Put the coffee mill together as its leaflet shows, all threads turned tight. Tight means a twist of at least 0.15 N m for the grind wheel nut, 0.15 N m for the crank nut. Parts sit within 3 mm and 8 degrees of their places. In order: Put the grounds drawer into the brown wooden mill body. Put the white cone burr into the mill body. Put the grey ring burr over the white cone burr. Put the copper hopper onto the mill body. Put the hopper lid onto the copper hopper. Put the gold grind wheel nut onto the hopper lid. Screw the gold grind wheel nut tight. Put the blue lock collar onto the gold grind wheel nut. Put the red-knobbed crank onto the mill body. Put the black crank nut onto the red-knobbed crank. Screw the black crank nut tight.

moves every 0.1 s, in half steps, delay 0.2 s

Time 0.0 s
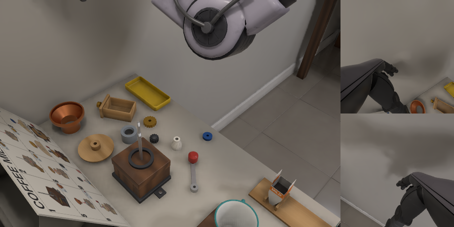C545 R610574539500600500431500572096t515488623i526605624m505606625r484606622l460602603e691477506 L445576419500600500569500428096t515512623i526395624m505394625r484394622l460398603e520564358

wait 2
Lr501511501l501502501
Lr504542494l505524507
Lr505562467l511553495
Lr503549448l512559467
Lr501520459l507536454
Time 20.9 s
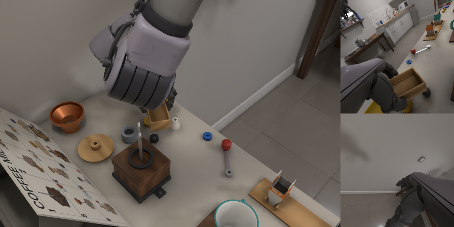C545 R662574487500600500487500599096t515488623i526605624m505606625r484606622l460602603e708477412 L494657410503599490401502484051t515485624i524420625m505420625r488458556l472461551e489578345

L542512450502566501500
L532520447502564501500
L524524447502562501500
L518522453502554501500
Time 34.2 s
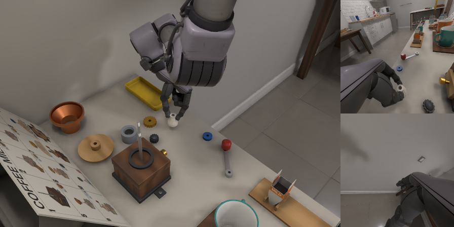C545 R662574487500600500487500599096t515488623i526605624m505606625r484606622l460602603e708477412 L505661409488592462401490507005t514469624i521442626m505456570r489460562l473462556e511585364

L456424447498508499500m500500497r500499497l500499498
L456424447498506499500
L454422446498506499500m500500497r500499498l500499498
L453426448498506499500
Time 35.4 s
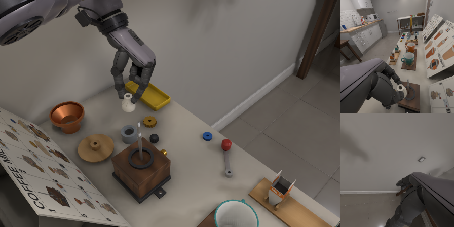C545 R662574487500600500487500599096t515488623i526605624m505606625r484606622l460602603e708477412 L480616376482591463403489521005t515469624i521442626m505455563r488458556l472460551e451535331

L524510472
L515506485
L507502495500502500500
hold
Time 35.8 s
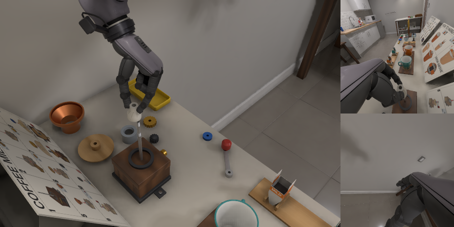C545 R662575487500600500487500599096t515488623i526605624m505606625r484606622l460602603e708477412 L484616368482591463403490523005t515469624i521442626m505455563r488458556l472460551e447526331

hold
hold
L500502500
L501504498501500498500
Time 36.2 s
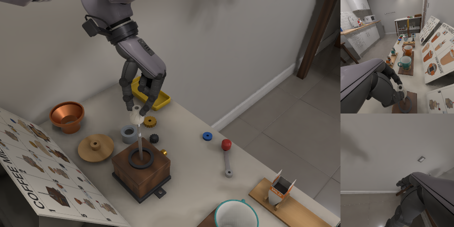C545 R662574487500600500487500599096t515488623i526605624m505606625r484606622l460602603e708477412 L485616367482591464403490524005t515469624i521442626m505455563r488458556l472460551e448528330

L501506498
L500508500
L502510501
L500510500
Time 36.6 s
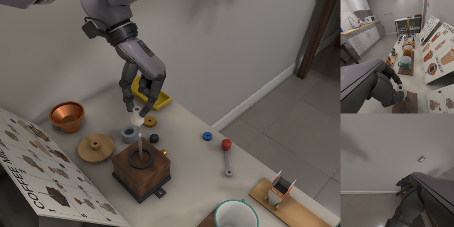C545 R662575487500600500487500599096t515488623i526605624m505606625r484606622l460602603e708477412 L485617367482592464403491524005t515469624i521442626m505455563r488458556l472460551e449529329

L500510500
L500510500
L500510500
L500510500
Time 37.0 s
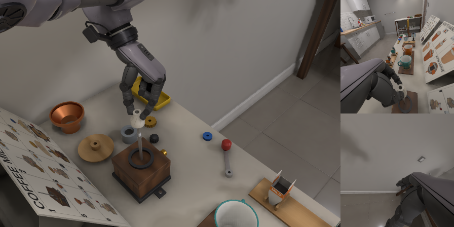C545 R662574487500600500487500599096t515488623i526605624m505606625r484606622l460602603e708477412 L485619367482592464403491524005t515469624i521442626m505455563r488458556l472460551e453535325

L500510500
L500510500
L500498500
hold
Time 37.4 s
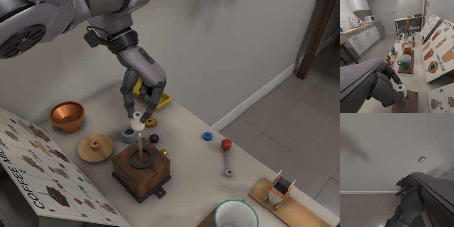C545 R662574487500600500487500599096t515488623i526605624m505606625r484606622l460602603e708477412 L485621367482592464403491524006t515469624i521442626m505455563r488458556l472460551e456540323

hold
hold
L500500500
hold
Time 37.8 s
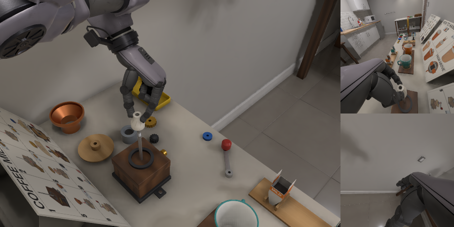C545 R662575487500600500487500599096t515488623i526605624m505606625r484606622l460602603e708477412 L486621367482592464403491524006t515469624i521443626m505455563r488458556l472460551e456539324

hold
L501500498
L502502496
L503502499
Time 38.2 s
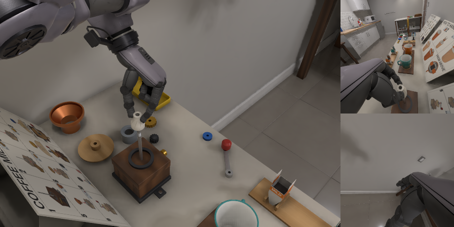C545 R662574487500600500487500599096t515488623i526605624m505606625r484606622l460602603e708477412 L486621367482592464403491524006t515469624i521443626m505455563r488458556l472460551e456540324

hold
L499500502
hold
L498500504
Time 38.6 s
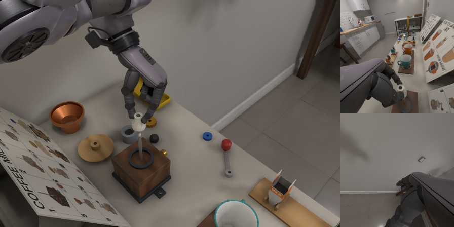C545 R662574487500600500487500599096t515488623i526605624m505606625r484606622l460602603e708477412 L486621367482592464403491524006t515469624i521443626m505455563r488458556l472460551e457540323

L499500502
L498500499
L496498498
hold
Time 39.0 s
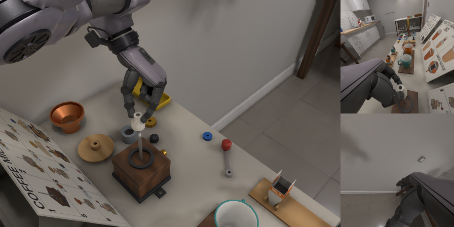C545 R662574487500600500487500599096t515488623i526605624m505606625r484606622l460602603e708477412 L486621367482592464403491524006t515469624i521443626m505455563r488458556l472460551e457541323

L501500498
hold
L503500499
hold
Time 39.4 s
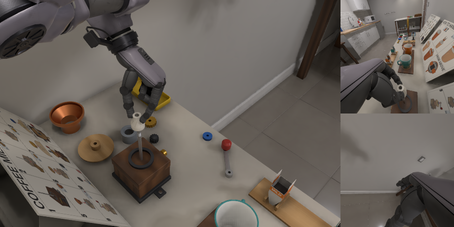C545 R662574487500600500487500599096t515488623i526605624m505606625r484606622l460602603e708477412 L485621367482592464403491524006t515469624i521443626m505455563r488458556l472460551e456540323

L499500502
hold
hold
hold
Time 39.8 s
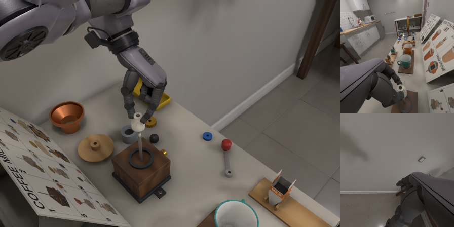C545 R662574487500600500487500599096t515488623i526605624m505606625r484606622l460602603e708477412 L486621367482592464403491524006t515469624i521443626m505455563r488458556l472460551e457540323

L500502500
L502506501
L502508501499500502500
L500508500
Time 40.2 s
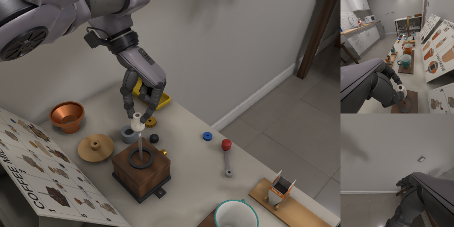C545 R662574487500600500487500599096t515488623i526605624m505606625r484606622l460602603e708477412 L486622367482592464403491524006t515469624i521443626m505455563r488458556l472460551e457540323

L500510500
L500510500502500501500
L500510500
L500510500
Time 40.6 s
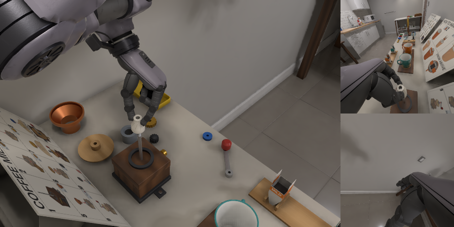C545 R662575487500600500487500599096t515488623i526605624m505606625r484606622l460602603e708477412 L486624367482591464403490524006t515469624i521443626m505455563r488458556l472460551e461545322

L500510500
L500508500
L500506500
hold
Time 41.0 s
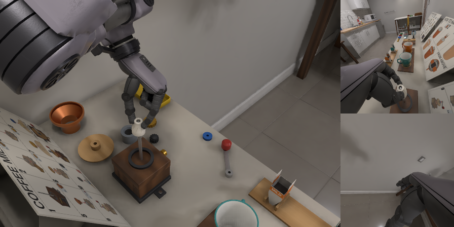C545 R662574487500600500487500599096t515488623i526605624m505606625r484606622l460602603e708477412 L486626367482592464403490524006t515469624i521443626m505455563r488458556l472460551e463548321

hold
L499502502
L499518502t502491498i499510496r500499499
L500536500
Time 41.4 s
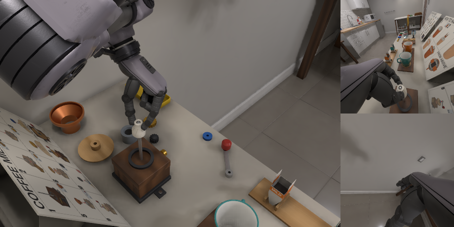C545 R662574487500600500487500599096t515488623i526605624m505606625r484606622l460602603e708477412 L486627367481592464403490524006t515469624i521443626m505455563r488458556l472460551e465549320

L500550500
L497562501t500489498
L499558502t500491498i499509497r500500501
L500552500t500493499i499508498
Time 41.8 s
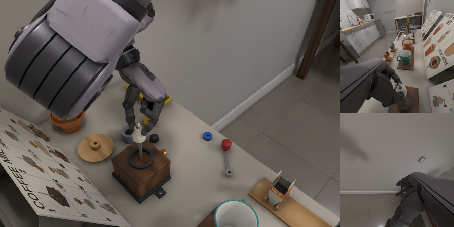C545 R662575487500600500487500599096t515488623i526605624m505606625r484606622l460602603e708477412 L486633367482591464403490524007t515470624i521442626m505455563r488457555l472460551e473558320

L497538501t502492498i499509497m500500501
L499532502t503491498i499510497
L500524500i499511496
L500520500m500500499
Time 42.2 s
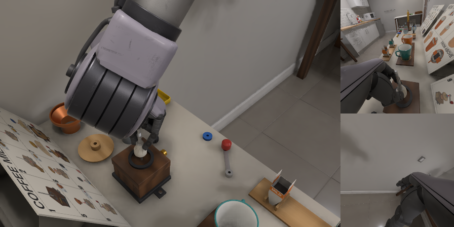C545 R662575487500600500487500599096t515488623i526605624m505606625r484606622l460602603e708477412 L486645367482592464403490524005t514469624i521442626m505455563r488457556l472460551e484567322

L500516500
L499512502
hold
hold
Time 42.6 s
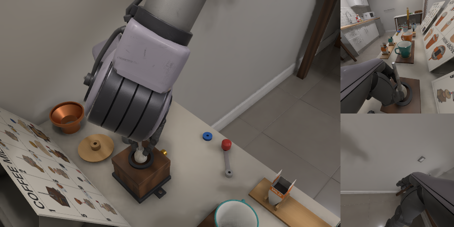C545 R662574487500600500487500599096t515488623i526605624m505606625r484606622l460602603e708477412 L486649367482591464403490524005t514469625i521442626m505455563r488457556l472460551e487570323

hold
Lt501496499i499505498
L497498501t499500500i500501500
Lt500501500i500499500
hold
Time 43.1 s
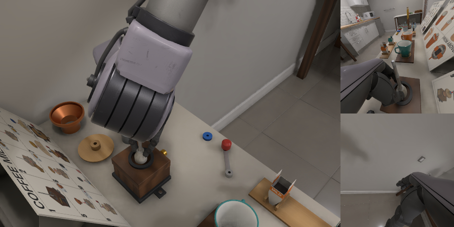C545 R662574487500600500487500599096t515488623i526605624m505606625r484606622l460602603e708477412 L485650367481592464403490524006t514469625i521441626m505455563r488457556l472460551e488570324

L500500500t501502500i500500499
Lt500502500
Lt500505500i500496500m500500501
Lt500507500i501490500m500501505r500502504l500501504
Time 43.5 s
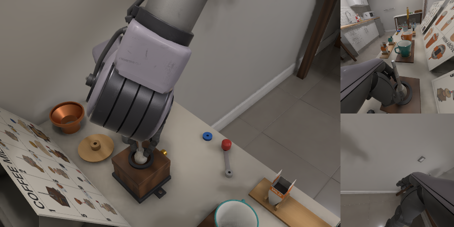C545 R662574487500600500487500599096t515488623i526605624m505606625r484606622l460602603e708477412 L485650367481592464403490524009t515471625i522439626m505455563r488457556l472460551e488570324

Lt500509500i501488500m500502507r500503506l501502505
Lt500510500i501490500m500501507r500502507l501502506
Li501493500m500500506r500501505l500501504
Lr500500503l500500503
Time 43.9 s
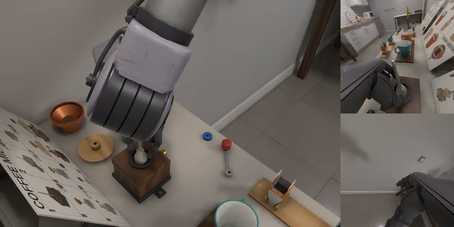C545 R662574487500600500487500599096t515488623i526605624m505606625r484606622l460602603e708477412 L485650367481592464403490524022t514479625i523428626m505457569r489460561l473462555e488570324

Lt501500500r500500502
L501496503i500501500m500500501
L502482513498498499500t500502500i500498500
L499472527498492499500t500506500i501494500
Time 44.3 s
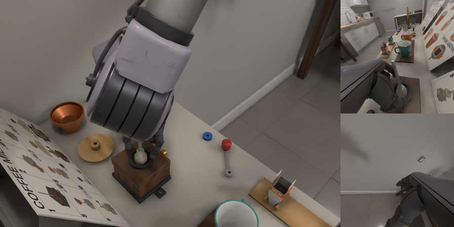C545 R662574487500600500487500599096t515488623i526605624m505606625r484606622l460602603e708477412 L485650367481592464403490524029t515484625i523423626m505456573r489460565l473462559e488570324

L486490547498474499500t500507500i501492500
L475518561497454496500
L470532566497444496500
L469534558497442496500
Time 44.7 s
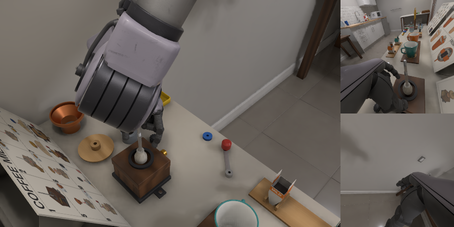C545 R662575487500600500487500599096t515488623i526605624m505606625r484606622l460602603e708477412 L484647375487591461401491511038t515489625i524417626m505457574r489460566l473462559e484570327

L468538560496440495500
L467538562496440498500
L471538559496444498500
L473534547499454497500
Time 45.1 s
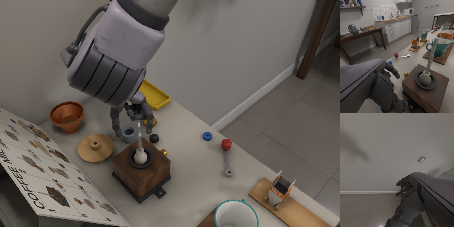C545 R662575487500600500487500599096t515488623i526605624m505606625r484606622l460602603e708477412 L478655388509590456406494467040t515491625i524416626m505457574r489460566l473462559e478571340

L479528539500462500500
L484520530500472500500
L492512516500484500500
hold
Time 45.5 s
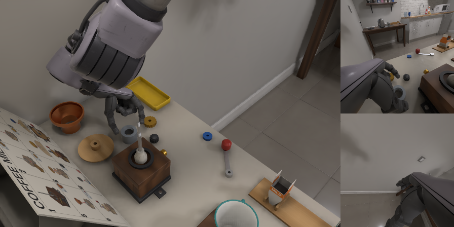C545 R662574487500600500487500599096t515488623i526605624m505606625r484606622l460602603e708477412 L473662398525588460422494438040t515491625i524416626m505457574r489460566l473462559e477572351

hold
hold
L499512502t500497500
L500524500499502502500i500503500
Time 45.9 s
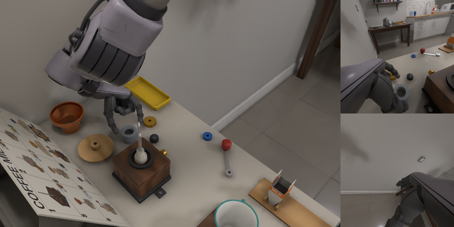C545 R662575487500600500487500599096t515488623i526605624m505606625r484606622l460602603e708477412 L473663400527588461425494434040t515491625i524416626m505457574r489460566l473462559e477572353

L502526501
L500524500t500497500i500504500
L500520500i500504500
L499516502i500505500
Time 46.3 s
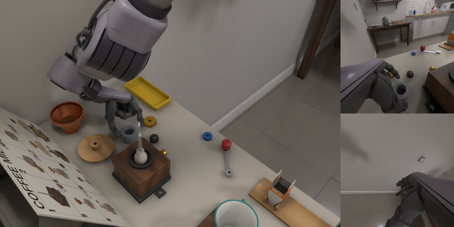C545 R662574487500600500487500599096t515488623i526605624m505606625r484606622l460602603e708477412 L473668400526588461424493435035t515487625i524419626m505457574r489460566l473462559e480574359

L500510500t500498500i500505500
Lt500497500i500506500
Lt500496500i500507500
Lt500496500i500502500
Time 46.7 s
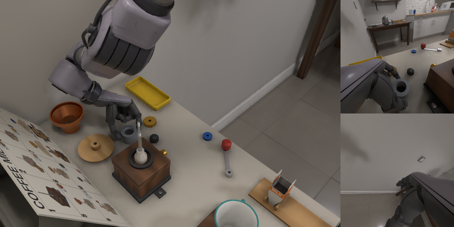C545 R662574487500600500487500599096t515488623i526605624m505606625r484606622l460602603e708477412 L473670400526588461424493435030t515485625i523424626m505457574r489460566l473462559e481574362

Lt500498499i500503499
Lt500494499i499508498m500500499r500500499l500500499
Lt501490498i499512497m500500497r500500497l500500497
Lt501488498i499513497
L500496500m500500497r500500497l500500498
L500472496500502500500m500500497r500500497l500500498
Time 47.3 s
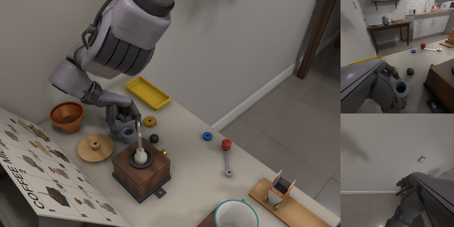C545 R662574487500600500487500599096t515488623i526605624m505606625r484606622l460602603e708477412 L473670400526588461424493435026t515483624i523428625m505457573r489460564l473462558e481574362

L504444488500506500500m500500497l500500498
L509422475500520500500t503488499m500500497r500500497l500500498
L516412465501534498500
L519404460499540497500m500500497r500499497l500499498
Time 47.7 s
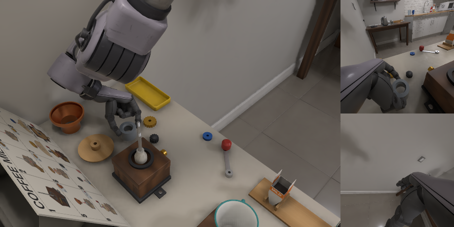C545 R662574487500600500487500599096t515488623i526605624m505606625r484606622l460602603e708477412 L473664399524589460423493437026t514483624i523428625m505456569r489460561l473462555e478572353

L518406457498540499500
L518404457498540499500m500500497r500499498l500499498
L519404456499538497500
L518406457499538497500
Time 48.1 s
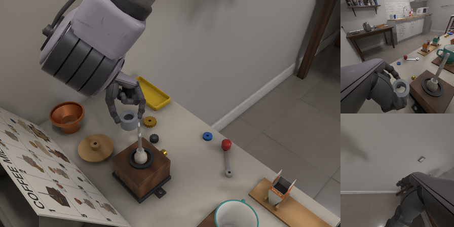C545 R662574487500600500487500599096t515488623i526605624m505606625r484606622l460602603e708477412 L476644390512589456408492461026t515483624i523428625m505456565r488459557l473461553e470563338

L517408455496538498500m500499499r500498499l500499499
L520416449496540498500
L524430442498542499500
L524466442499534497500
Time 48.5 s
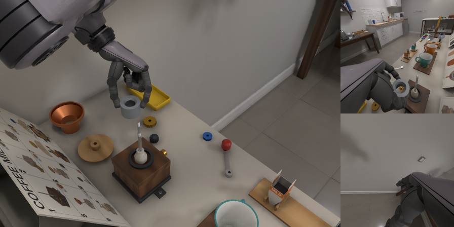C545 R662574487500600500487500599096t515488623i526605624m505606625r484606622l460602603e708477412 L480623380498589454401492489026t515483625i523428625m505456563r488458556l472461551e456545331

L520504449499524497500
L511530470
L505546491
L499564502
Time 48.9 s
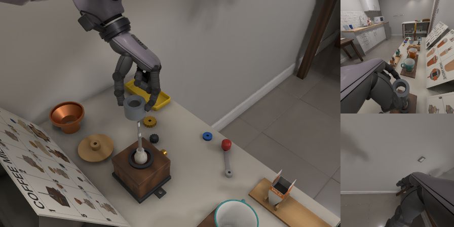C545 R662575487500600500487500599096t515488623i526605624m505606625r484606622l460602603e708477412 L484616368487589455401493515026t515483625i523428625m505455563r488457555l472460551e449531330

L499580502
L500586500
L499580502499502502500
L501570503
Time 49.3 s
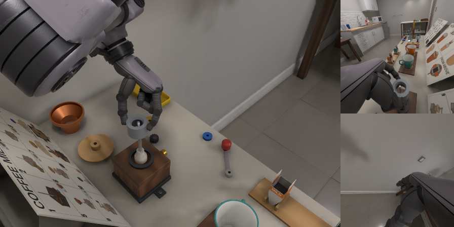C545 R662574487500600500487500599096t515488623i526605624m505606625r484606622l460602603e708477412 L485629367487589455401494516026t515483625i523428625m505455563r488457555l472460551e467554323

L502556501
L498542499
L497530501
L499516502
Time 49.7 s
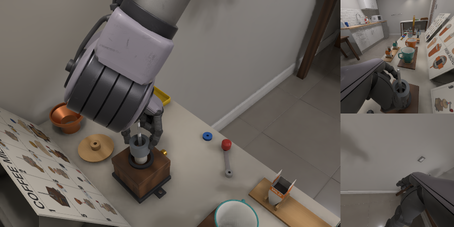C545 R662574487500600500487500599096t515488623i526605624m505606625r484606622l460602603e708477412 L485644367487588455402494516026t515483625i523428625m505455563r488457555l472460551e483568326

hold
hold
hold
L500500500
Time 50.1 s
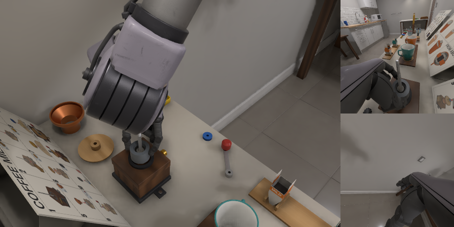C545 R662574487500600500487500599096t515488623i526605624m505606625r484606622l460602603e708477412 L485649367486588455402493517026t515483625i523428625m505455563r488457555l472460551e486571327

L501502498502500501500
L503504499
L502506501
L499506502
L500504500
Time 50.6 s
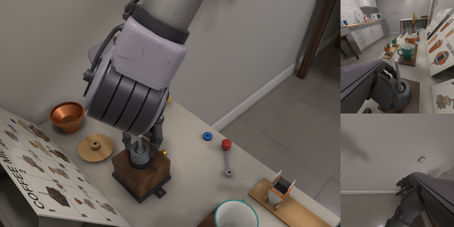C545 R662575487500600500487500599096t515488623i526605624m505606625r484606622l460602603e708477412 L485649367486589456402493517026t515483625i523428625m505455563r488457555l472460551e486571327

L500504500
L500506500
L500506500
L500506500
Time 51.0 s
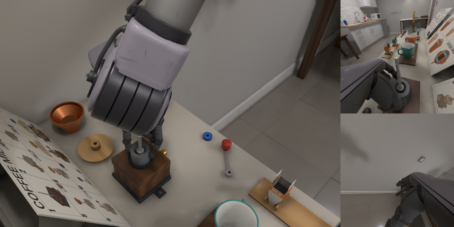C545 R662574487500600500487500599096t515488623i526605624m505606625r484606622l460602603e708477412 L485651367486589456402493516026t515483625i523428625m505455563r488457555l472460551e487572327

hold
hold
hold
Lt501489499i499509499
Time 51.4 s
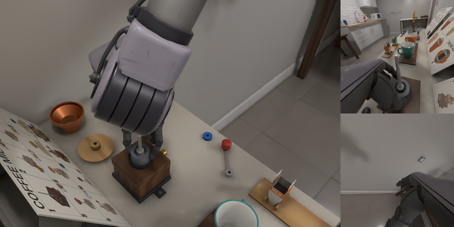C545 R662574487500600500487500599096t515488623i526605624m505606625r484606622l460602603e708477412 L485652367486589456402493517026t515483625i523428625m505455563r488457555l472460551e488572328

Lt501497501i500499502m500503511r500501501
Lt500512502i502483503m500493540r500502503l500500501
Lt500520500i502476500m500460558r500503506l500501504
L501502498t500524498i503474497m500444547r500502507l501503506
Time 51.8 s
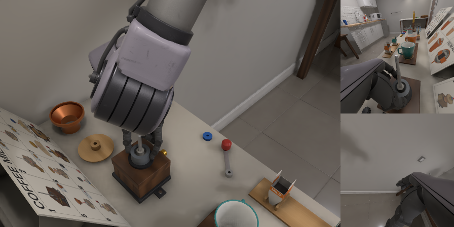C545 R662574487500600500487500599096t515488623i526605624m505606625r484606622l460602603e708477412 L485652367486589456402493517026t515483625i523426627m505458570r488457556l472460551e488572328

Lt500518497m500446523r500502507l501502506
L501514485497500501500t500511498i501489497m500451514r500500505l500501505
Lm500454509
Lm500489499
